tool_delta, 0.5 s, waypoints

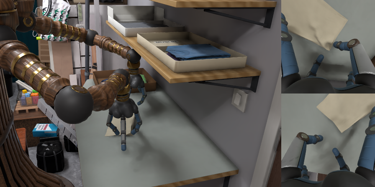R -55 683 1076, 7 100 6, 100 -7 1, 54, tips 0 -37 179, 146 0 157, 0 37 179, -146 0 157. L -27 688 1418, 0 100 0, -95 0 32, 54, tips 0 37 179, 146 0 158, 0 -37 179, -145 0 159. Camera 1552, 1 41 91, 100 -3 0

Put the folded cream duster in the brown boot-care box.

R457457492493508436501t500500500i500500500m500500500r500500500 L500500500500500500501t500500500i501500500m500500500r498500498
